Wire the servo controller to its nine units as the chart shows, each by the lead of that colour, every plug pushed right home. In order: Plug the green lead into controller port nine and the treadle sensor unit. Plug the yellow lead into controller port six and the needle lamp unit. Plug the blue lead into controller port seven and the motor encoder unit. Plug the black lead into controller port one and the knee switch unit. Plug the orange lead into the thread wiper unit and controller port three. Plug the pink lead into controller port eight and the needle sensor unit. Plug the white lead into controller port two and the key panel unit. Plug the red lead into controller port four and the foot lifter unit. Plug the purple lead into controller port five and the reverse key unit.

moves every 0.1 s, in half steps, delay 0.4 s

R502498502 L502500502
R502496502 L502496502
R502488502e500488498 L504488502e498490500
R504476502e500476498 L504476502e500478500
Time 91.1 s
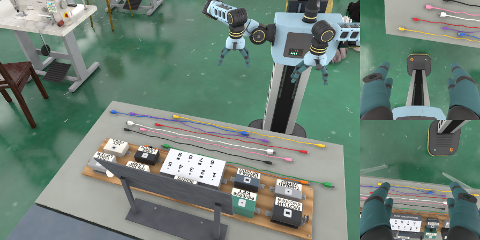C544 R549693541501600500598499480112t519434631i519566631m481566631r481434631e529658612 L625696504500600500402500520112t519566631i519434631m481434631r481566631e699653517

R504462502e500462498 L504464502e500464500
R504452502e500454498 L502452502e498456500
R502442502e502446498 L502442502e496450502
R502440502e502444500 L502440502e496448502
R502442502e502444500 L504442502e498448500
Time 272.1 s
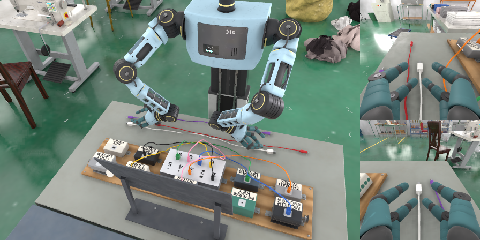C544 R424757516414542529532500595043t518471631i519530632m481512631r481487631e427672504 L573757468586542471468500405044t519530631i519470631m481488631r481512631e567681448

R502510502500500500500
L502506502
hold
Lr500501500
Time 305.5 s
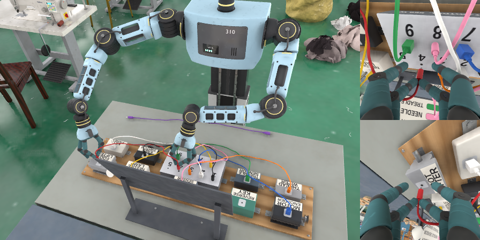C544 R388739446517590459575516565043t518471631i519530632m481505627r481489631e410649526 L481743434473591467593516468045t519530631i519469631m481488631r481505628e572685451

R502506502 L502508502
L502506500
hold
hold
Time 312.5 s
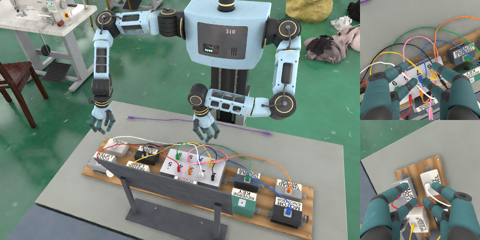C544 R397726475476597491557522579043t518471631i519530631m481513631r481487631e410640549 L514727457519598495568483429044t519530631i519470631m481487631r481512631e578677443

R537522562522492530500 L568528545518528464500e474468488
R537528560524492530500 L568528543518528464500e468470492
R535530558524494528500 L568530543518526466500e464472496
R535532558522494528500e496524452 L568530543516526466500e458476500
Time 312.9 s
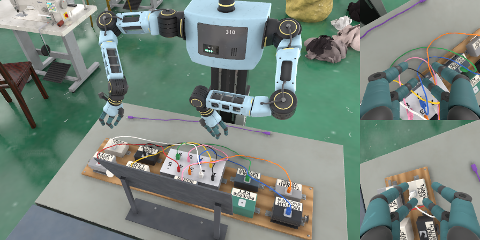C544 R403729486460591502550520584043t518471631i519530631m481513631r481487631e410641551 L526732464539592499551478417044t519530631i519470631m481487631r481512631e576671439

R535534558522494528500 L568530543516526466500e460486506
R537536560522492528500 L568530545516526464500e462506516
R537534560522492528500 L566530545516526464500
R537536558522492528500 L566530545516526466500
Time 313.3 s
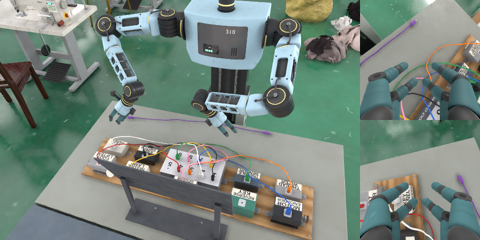C544 R408734497444582512543517589043t518471631i519530631m481513631r481487631e409644544 L538737472557582500532478408044t519530631i519470631m481487631r481512631e571666438

R537536558522494528500 L566530545516528466500
R537536558522494528500 L566532545516528468500
R537536560522494528500 L566532545516526466500
R539540562522492528500 L566534549516526468500
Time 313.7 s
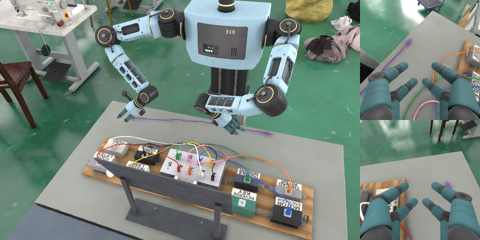C544 R414741507430569518536512593043t518471631i519530631m481513631r481487631e410651533 L550742479573568497512482402044t519530631i519470631m481487631r481512631e565669441

R539548566520494526500e549582448 L573542553516524470500
R539554566518494520500 L579548557514522474500
R529550552512498514500 L568550547508516482500
R520540534 L546544532504508490500
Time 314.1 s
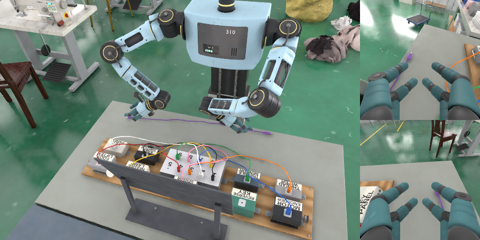C544 R419746516420555523531506595043t518471631i519530631m481513631r481487631e413659524 L560747486583555491495490401044t519530631i519470631m481487631r481512631e563675446

R510526518 L524528516
R506512508500500498500 L510514506
hold
hold
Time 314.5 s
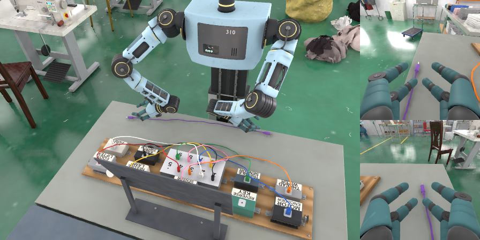C544 R425756527413542525528501596043t518471631i519530631m481513631r481487631e423675517 L573755495589542483482499402044t519530631i519470631m481487631r481512631e562686456

hold
hold
hold
R502498500
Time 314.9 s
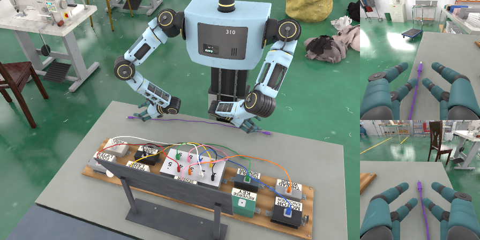C544 R426758528413542525528500596043t518471631i519530631m481513631r481487631e424676517 L574757495589542484482500402044t519530631i519470631m481487631r481512631e562687457

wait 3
R466506514 L536508500500514502500
R432514523502498502500 L564518497500526502500
R430524523 L566526497500524500500
R456528514 L542530496500514500500
R484526506 L520526498
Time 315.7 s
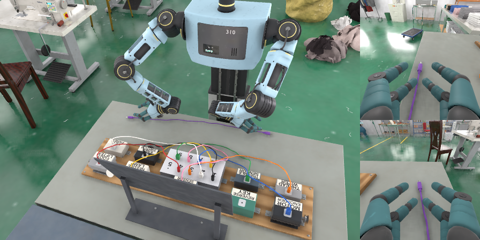C544 R424758528413543525528500596043t518471631i519530631m481513631r481487631e423676517 L575758495589542482480500402044t519530631i519470631m481487631r481512631e562687457

R496520502 L508520498
R502510500 L504512500
hold
hold
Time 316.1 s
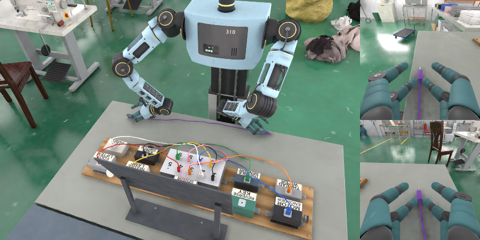C544 R415762531412541525527500596043t518471631i519530631m481513631r481487631e422675520 L584762494586542472470500405044t519530631i519470631m481487631r481512631e564689459

Lm500500501
hold
Lm500509498r500492498
Lm500516493r500484493
